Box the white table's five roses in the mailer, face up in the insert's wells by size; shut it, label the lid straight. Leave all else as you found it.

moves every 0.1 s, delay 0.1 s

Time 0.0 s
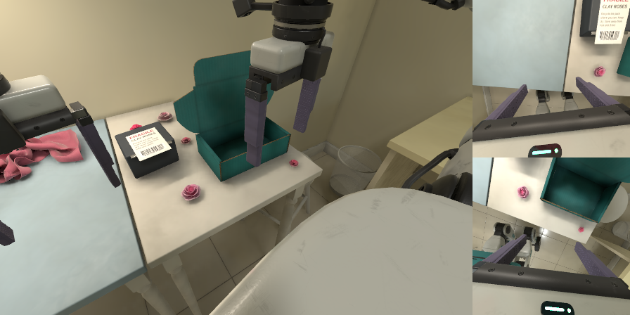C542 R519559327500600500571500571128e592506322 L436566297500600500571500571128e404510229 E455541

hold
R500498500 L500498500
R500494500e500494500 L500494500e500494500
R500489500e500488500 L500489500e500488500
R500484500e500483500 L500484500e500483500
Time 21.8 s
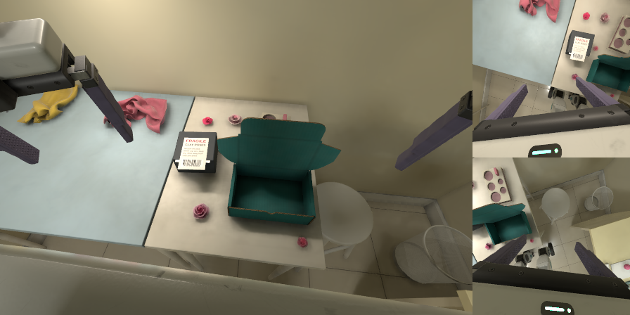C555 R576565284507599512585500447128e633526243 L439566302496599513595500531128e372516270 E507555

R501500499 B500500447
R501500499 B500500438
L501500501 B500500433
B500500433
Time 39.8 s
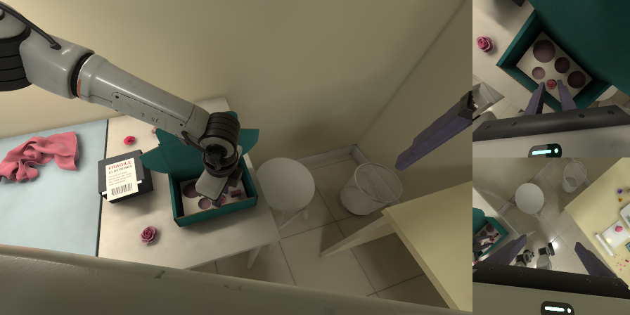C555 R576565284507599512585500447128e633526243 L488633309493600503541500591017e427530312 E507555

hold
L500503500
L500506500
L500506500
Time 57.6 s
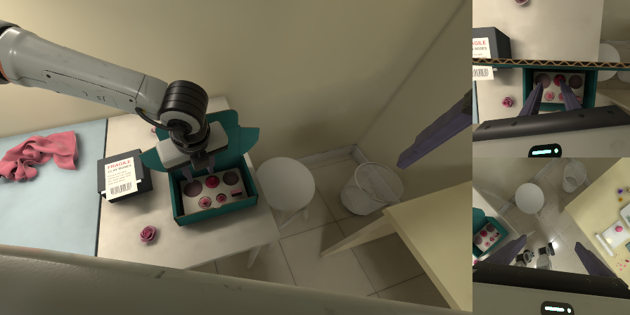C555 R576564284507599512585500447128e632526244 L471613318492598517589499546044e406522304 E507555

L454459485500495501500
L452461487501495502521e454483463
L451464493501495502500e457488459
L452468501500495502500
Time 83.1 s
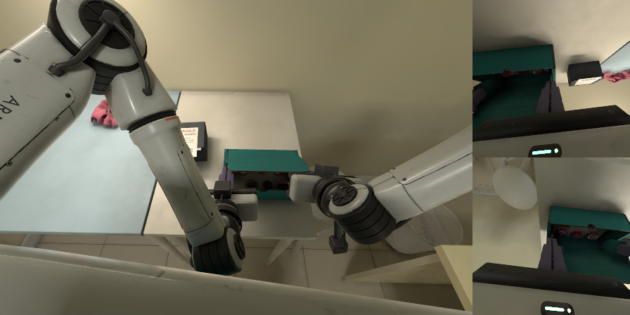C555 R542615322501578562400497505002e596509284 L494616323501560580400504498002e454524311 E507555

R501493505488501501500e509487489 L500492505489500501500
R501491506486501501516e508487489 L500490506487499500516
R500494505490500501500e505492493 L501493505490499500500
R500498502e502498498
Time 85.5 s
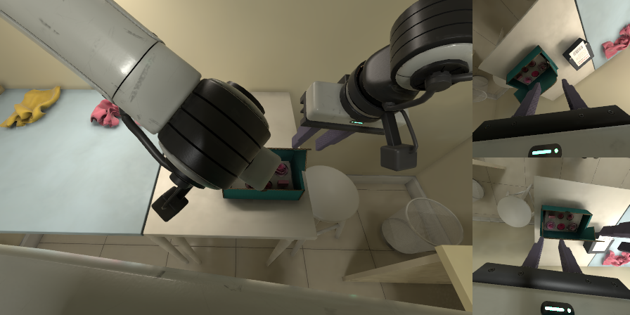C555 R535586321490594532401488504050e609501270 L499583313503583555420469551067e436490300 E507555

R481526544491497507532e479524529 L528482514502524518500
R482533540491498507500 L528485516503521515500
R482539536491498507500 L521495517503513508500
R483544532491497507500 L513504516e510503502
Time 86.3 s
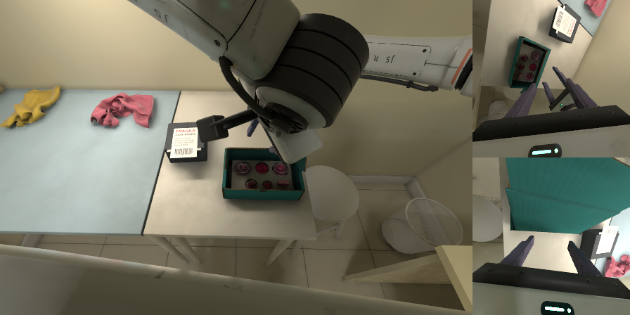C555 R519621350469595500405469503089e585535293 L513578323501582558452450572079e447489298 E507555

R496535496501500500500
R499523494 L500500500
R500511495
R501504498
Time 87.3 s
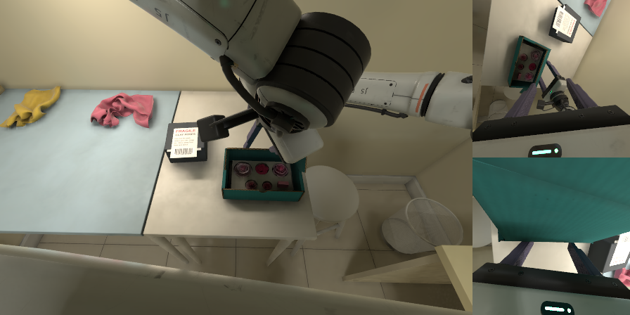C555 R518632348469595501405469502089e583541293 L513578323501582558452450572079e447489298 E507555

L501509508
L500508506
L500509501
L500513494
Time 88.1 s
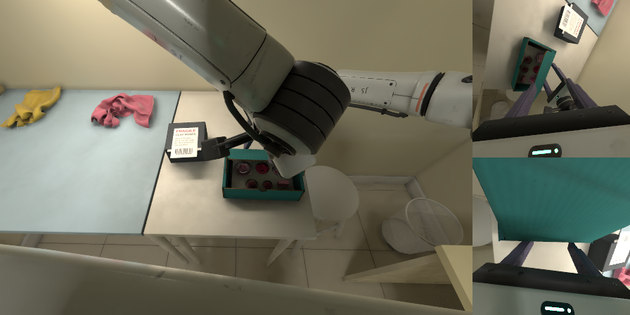C555 R518632349469595502405469502089e583541294 L514587321502583556452452573079e450493301 E507555

L499518503
L499518506
L500518508
L500517508
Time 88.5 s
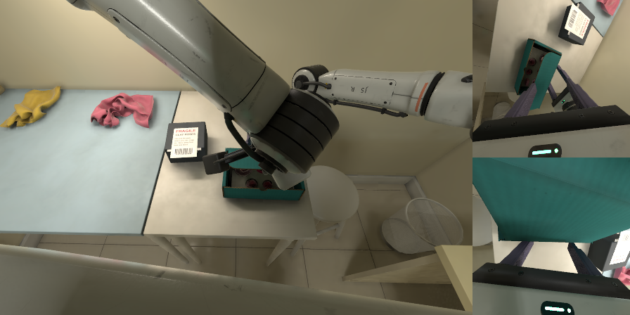C555 R518632349469595502405469502089e583541293 L514594321502583556452452573079e452497302 E507555

L500516507
L500515508e508507502
L500513508e506507502
L500511508e504506502
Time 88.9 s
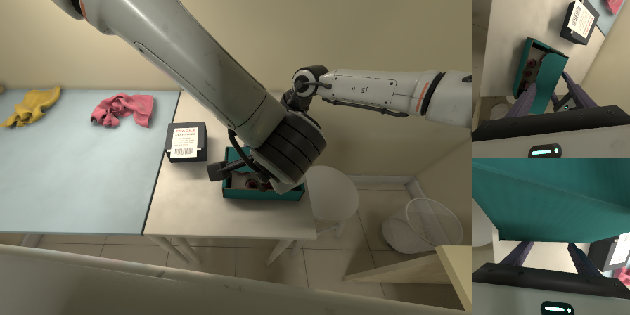C555 R518632349469595502405469502089e583541293 L514600323502582557452451573079e454500303 E507555

L500510508501500500486
L501508507
L501505505
hold
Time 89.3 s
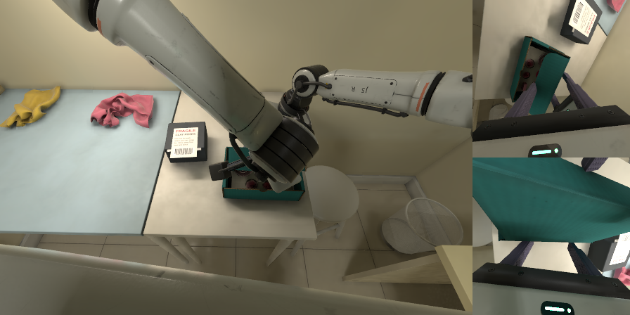C555 R518632349469595501405469502089e583541293 L514603325502582557452451573065e456502304 E507555

hold
hold
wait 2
L498510497498500501500
L498520492496500501500
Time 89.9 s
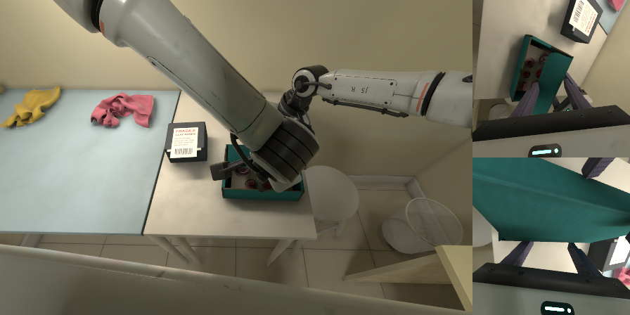C555 R518632349469595502405469502089e583541293 L514603325502582557452451572065e456502304 E507555

L498523491
L498521492498499500500
L499520493
L499519494
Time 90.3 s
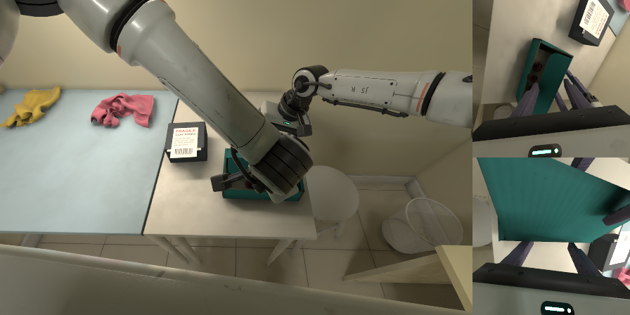C555 R518632349469595501405469502089e584541293 L514612321502585553452454575066e458509306 E507555

L499517497
L499515498499500500500
L499512499494500501500e498504502
L499509498488499501500
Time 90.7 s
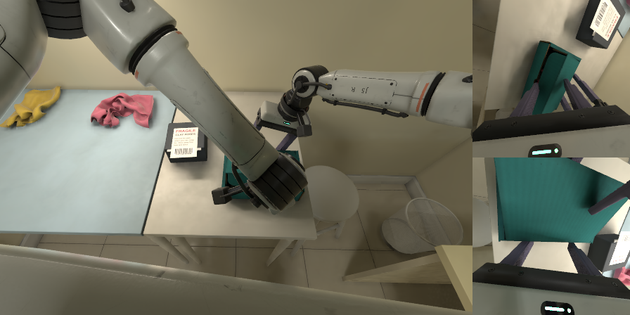C555 R518632348469595501405469503089e583541293 L514619319502586552453455576066e460512307 E507555

L499506498481499500500
L500505496475499500500
L500506495474500499500
L501507494475500499500
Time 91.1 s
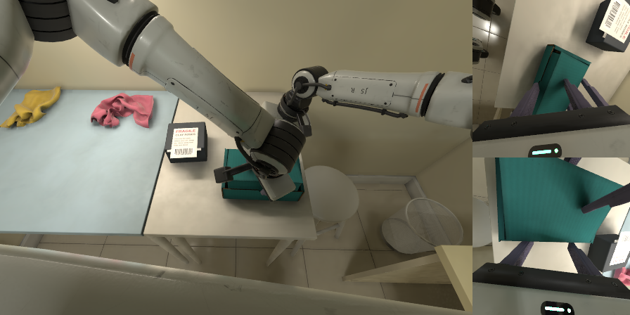C555 R518632348469595501405469502089e583541293 L514621318499596529453474584065e453514309 E507555

L500509496478500500500
L500509497481500500500
L500506498489500500500
hold
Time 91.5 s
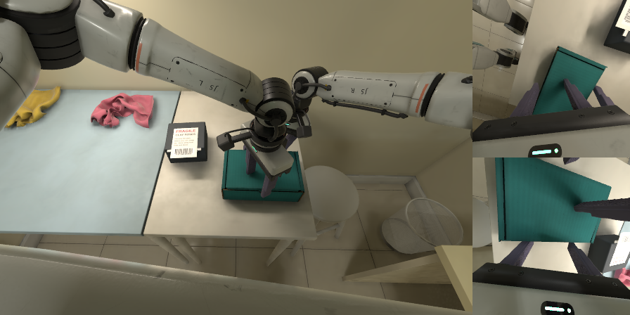C555 R518633348469595501405469502089e583541293 L514624316499600494452505588065e446525312 E507555

L500502499
hold
R500498501
R501488502
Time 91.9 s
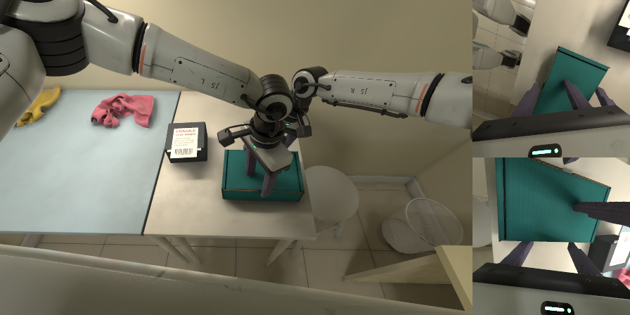C555 R518632348469595501405469502089e583541293 L514624316499600494453505588065e447525312 E507555

R502477503500498499500 L500500499
R503474500500490497500 L496490499
R503477495500482495460 L489479501500501500475
R504480492501476493460 L473478507508505503500
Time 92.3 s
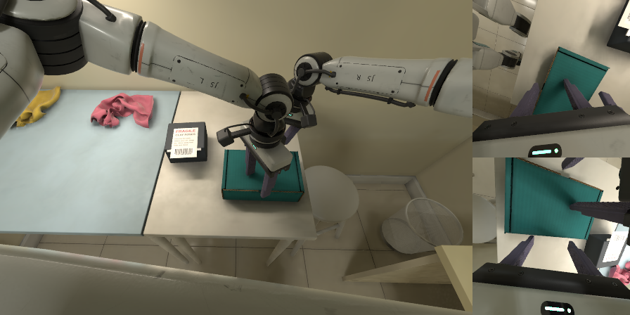C555 R519623348472596498404472492089e583535294 L512621316499600494453505588065e443522312 E507555

R504482492502473491460 L457485511518510508500
R505483492502472491460 L449491514524513510500
R505484492503471492471 L446494516526514509500e489467489
R505484492504471493500 L446495517527514508500e489475490
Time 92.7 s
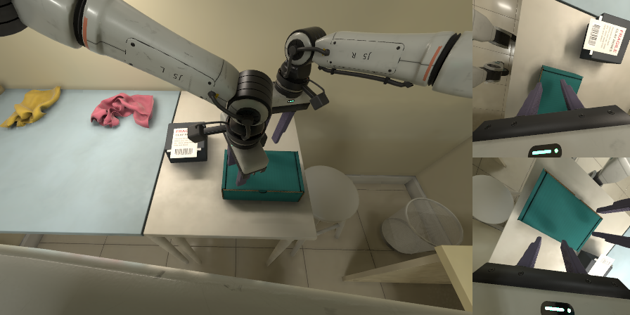C555 R521616345484599493411483458049e579531295 L496616320491598518465480592040e438511309 E507555

R505484493505472493500 L446495518528514507500e477498497
R504484494506473494500 L449496520529514505500e465521503
R504485494506475495500 L454499520527513503500e466527503
R503491496503484497500 L466504519517509501500e466526499
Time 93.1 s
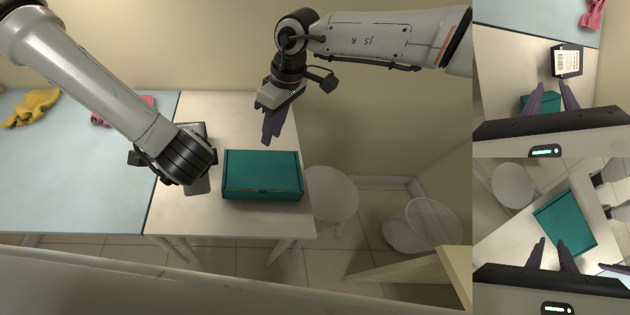C555 R523608342498600498440497420033e580523294 L470613329492577563490437577040e423511308 E507555

L478508516508504501500e465526497
L487506511e479516497
hold
hold
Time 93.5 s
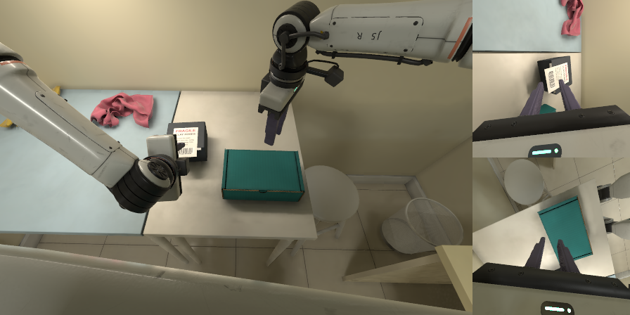C555 R523606341500600500447500415033e580522294 L461616334495569572495428569040e413518306 E507555

L501500500
hold
R500500500
L500504504e496506500
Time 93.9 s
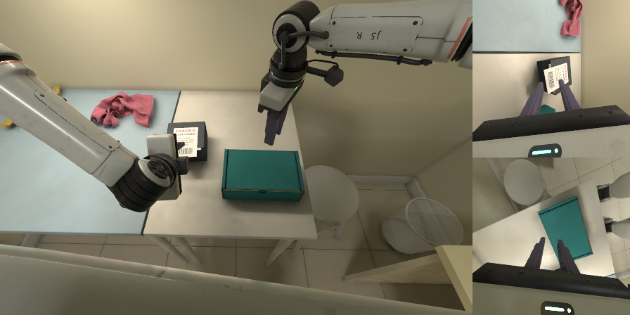C555 R523606341500600500447500415033e580522294 L461616334495569572495428569040e413518306 E507555

L500510510e492514500
L499515515e488520499
L499516516e488522498
L499513513e488520497
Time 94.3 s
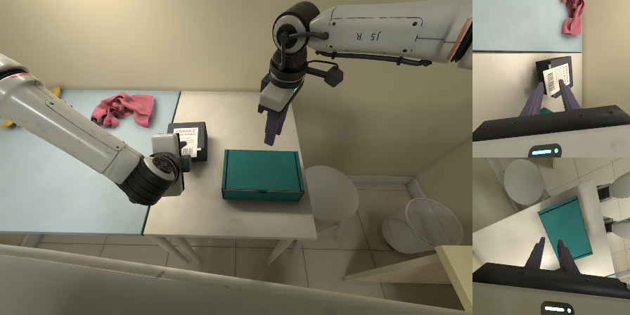C555 R523606341500600500447500415033e580522294 L461621340494570572495428569040e409526306 E507555

L499507508e491513497
L499499503e491508496
L500491501e488503495
L500486500e487504493
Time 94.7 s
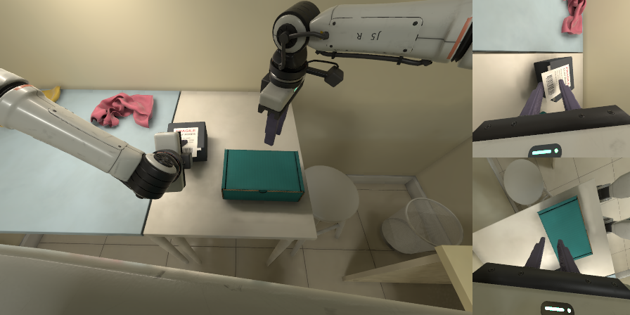C555 R523606341500600500447500415033e580522294 L461622342495569572495428569040e406530305 E507555

L500485500e489500494
Re499497500 L500488499e493496495
Le498497499
L500499500
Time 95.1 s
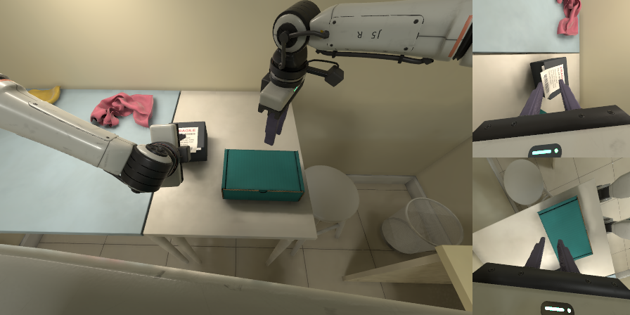C555 R523607341500600500447500415033e579521294 L461617342495569572495428569040e401530303 E507555

hold
L500500500500500500460
L500500500
hold
hold
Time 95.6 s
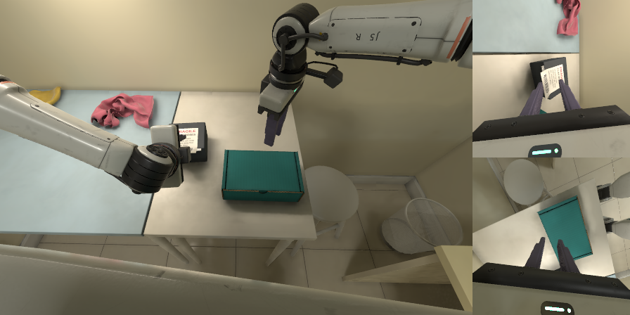C555 R523607341500600500447500415033e579522294 L461617342495569572495428569040e401530303 E507555

hold
hold
hold
hold
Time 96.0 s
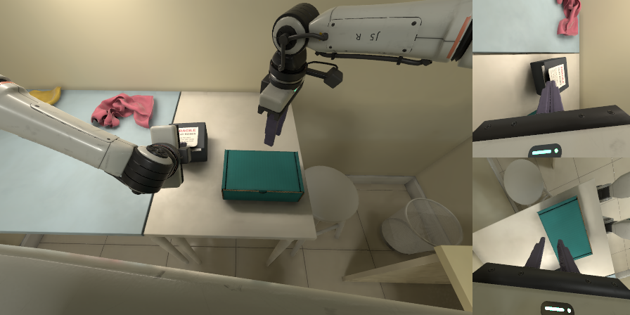C555 R523607341500600500447500415033e579522294 L461617342495570572495428569000e401530303 E507555

hold
hold
L502488500
L505475499501500500500
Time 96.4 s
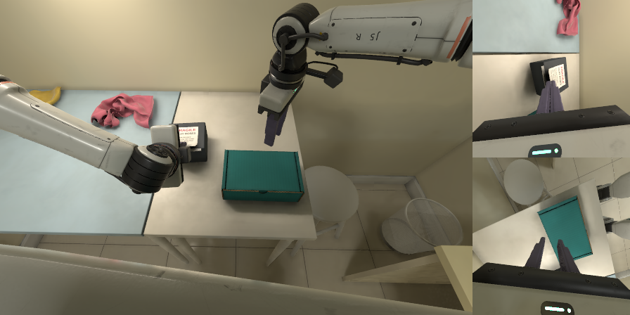C555 R523607341500600500447500415033e579522294 L461617342495569572495428569000e401530303 E507555

L515469494504502500500
L525469492507503500500
L538476489509503500500e540497518
L548485486509503501500
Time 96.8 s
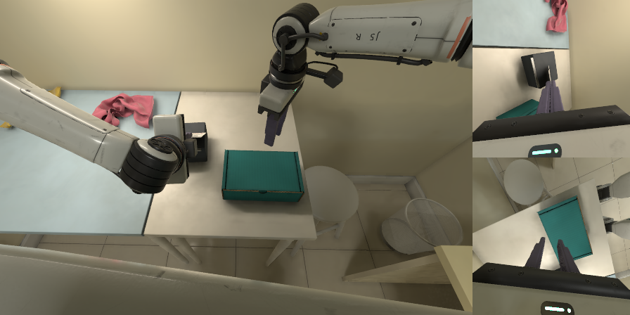C555 R523607341500600500447500415033e579522294 L469604340497564577497423564000e405526304 E507555

L553492484508503501500
L553497484507503500500e567509513
L552501483506503500500e575496505
L552503483505502500500e579488496
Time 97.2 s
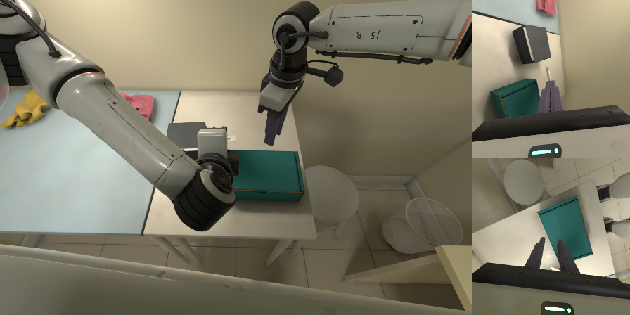C555 R523606341500600499447500415033e579521294 L495600332501554584501416554000e441527312 E507555

L550505484504502500500e572487489
L545506485e559493485
L535507487501501499500e539503488
L524505491e523506492
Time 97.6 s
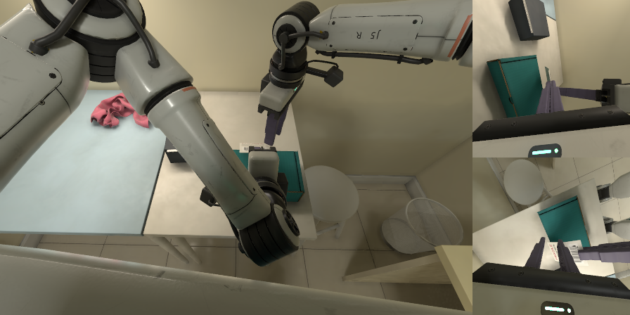C555 R523606341500600500447500415033e579521294 L514603326502550587501413550000e467525307 E507555

L512503496e510505496
L504501499
hold
hold
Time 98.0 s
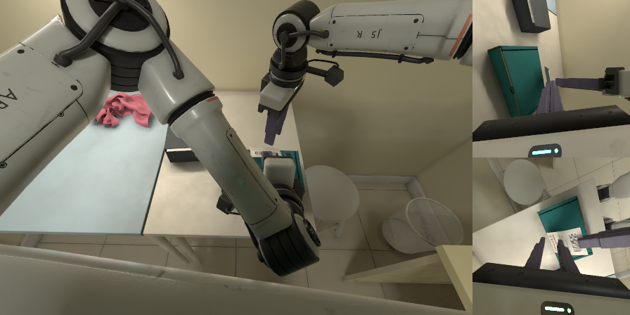C555 R523606341500600500447500415033e579521294 L518603325503550587501413550000e469526306 E507555

L500505497
L500510495
L501511497
L500509499
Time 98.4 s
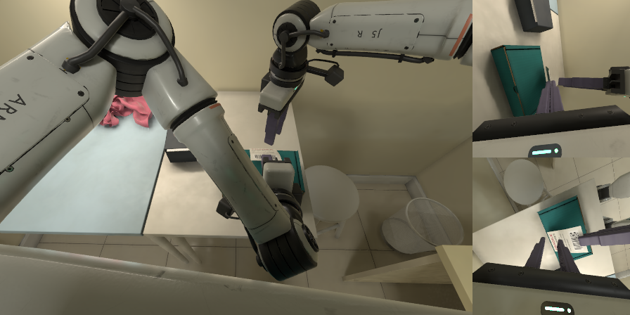C555 R523606341500600500447500415033e579521294 L518606323503550587501413550000e470528306 E507555

L500510496
R499501499 L500511492
R495507493 L500512491500500501500
R491513487 L499514492
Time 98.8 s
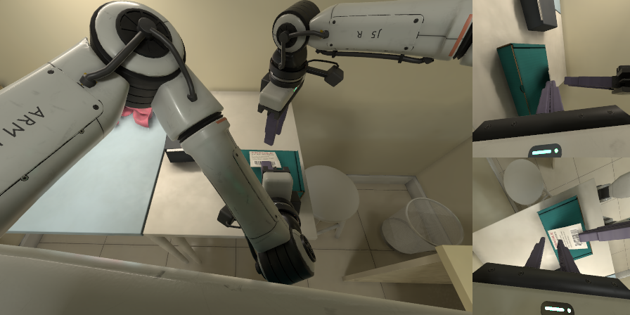C555 R523606341500600500447500415033e579521294 L518610321503550587501413550000e472531305 E507555

R490516484 L500516493
R490516485 L500518494
R492518488 L500517496e501518498
R494520491 L500516497e494522501
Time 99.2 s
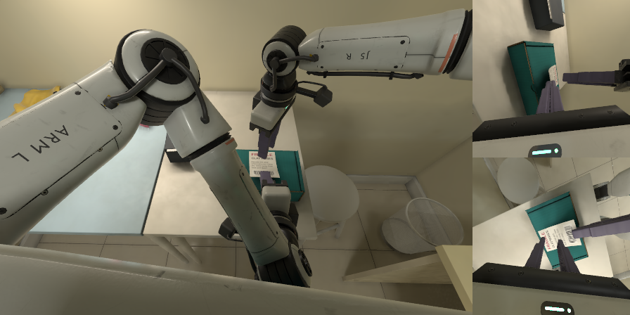C555 R518615333500600500447500415033e578524295 L518619318502550587502413550000e475540303 E507555

R497523496 L499510499
R499523498
R501517500
R501511500
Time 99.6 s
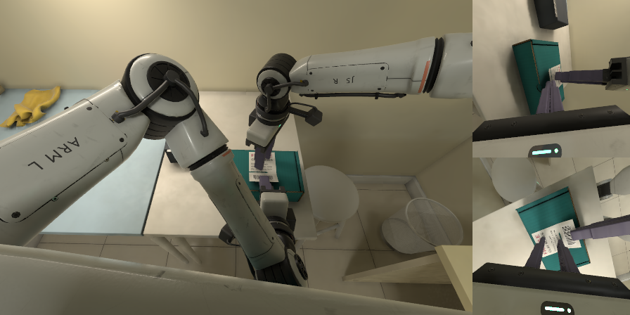C555 R518623332500600499447500415033e577528295 L518621318502550587502413550000e474544303 E507555

R500505500
R500504500
R500504500500500500500
hold
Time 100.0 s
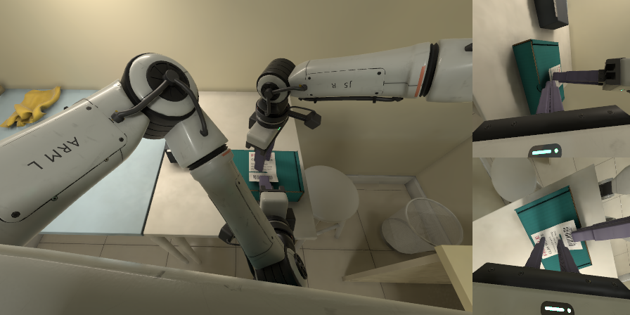C555 R518625332500600500447500415032e577529296 L518621318503550587502413550000e474544304 E507555

L500500500500500500513
hold
hold
hold
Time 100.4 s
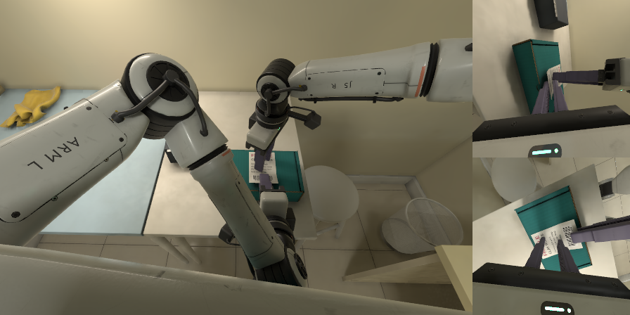C555 R518625332500600500447500415032e577529296 L518621318502549587501413549013e474544304 E507555

L500500498498500500500
L499501492493500500500
L498501485487500501500
L499499483484500501500
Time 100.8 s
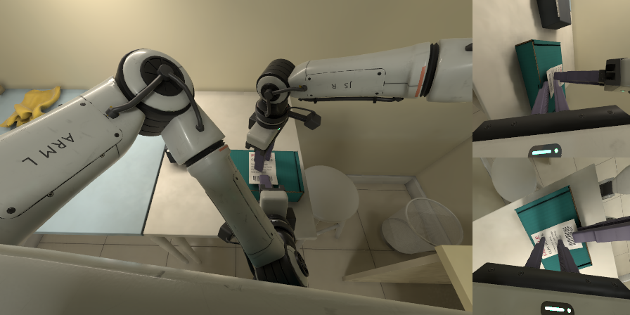C555 R518625332500600500447501415032e577529296 L517622316502556583502417556013e473543304 E507555

L499495485483500500500
L499486485481500500500
R500503500 L498477486479500501540
R500499499 L488470490479500501540
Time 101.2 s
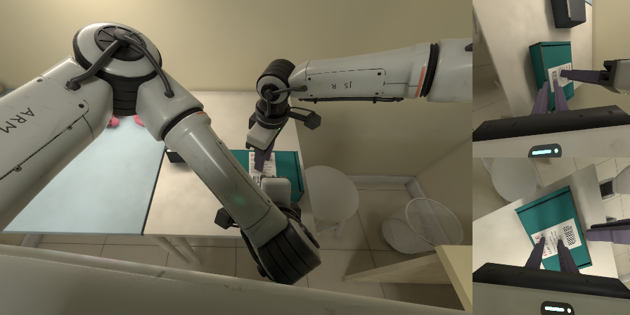C555 R518625332500600500447500415032e577529296 L517617308502576565502435576013e464537309 E507555

R500495497 L476467495481500501540
R499492491 L463467500483500501540
R499493484 L454469504484500501534
R500498481 L449471507486500501500
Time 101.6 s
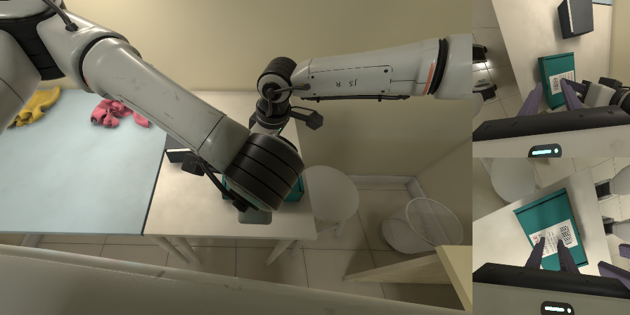C555 R518622329500600500447500415033e578528295 L504603307502591541503459591053e442527312 E507555

R500503482 L446473509488500501500
R499506488 L446477509490499501500
R499507494 L448480509493499501500
R500506498 L455484508495500501500
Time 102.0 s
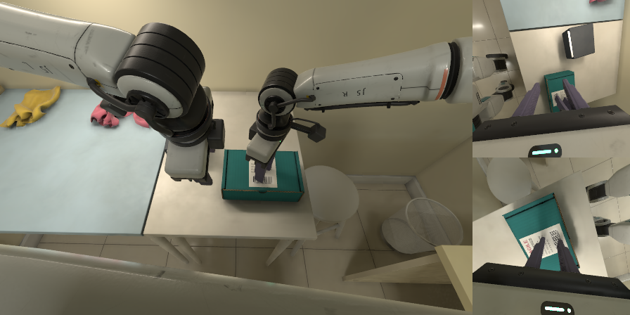C555 R517624323500600500447500415033e581527294 L479590310502597524503476597060e403521303 E507555

R500505499 L465489506497500502500
L481495504
R500503500 L494499502499499501500
hold
